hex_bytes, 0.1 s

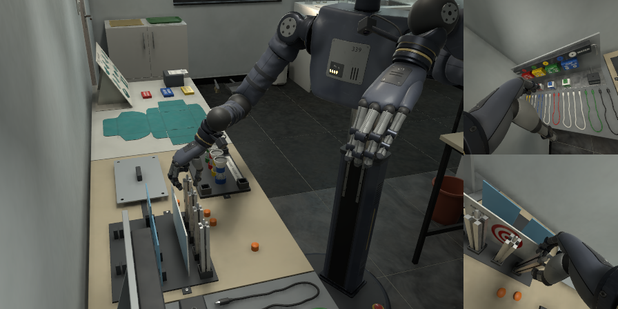R -129 676 1051, 0 100 0, -96 0 -28, 32, tips 15 23 124, 23 70 125, 6 70 125, -10 40 66, -22 39 60. L 237 313 615, 0 100 0, 70 0 71, 96, tips 15 12 123, 21 -106 124, 4 -106 125, -13 -107 122, -28 -104 102. Base. Camera 1638, 0 48 88, 100 -1 0

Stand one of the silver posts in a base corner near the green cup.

800800800800800800DB78007DA80180182B80180082B801800800800800800800800800800800800800000800800800800800800800800800800800800800800800800800800
